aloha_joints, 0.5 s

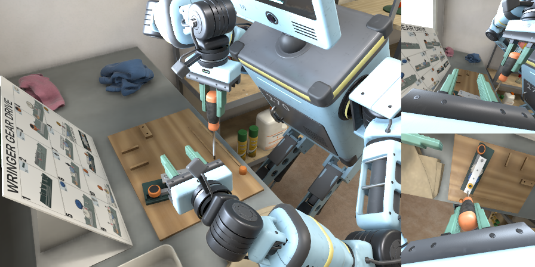R joints 149 7 -77 89 115 -106 -112, 423 25 1049, 0 0 -100, 35 -94 0, 29. L joints 96 37 -39 88 134 -67 -56, 563 96 1026, -9 -99 -7, -100 9 -1, 44. Torso joints 282. Base. Camera 766 516 1466, -41 -66 -64, -83 56 -4
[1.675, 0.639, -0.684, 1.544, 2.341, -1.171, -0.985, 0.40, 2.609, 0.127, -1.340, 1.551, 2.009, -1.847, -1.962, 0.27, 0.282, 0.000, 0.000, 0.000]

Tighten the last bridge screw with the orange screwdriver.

[1.674, 0.639, -0.684, 1.544, 2.341, -1.171, -0.986, 0.40, 2.591, 0.132, -1.351, 1.590, 2.007, -1.823, -2.061, 0.01, 0.282, 0.000, 0.000, 0.000]
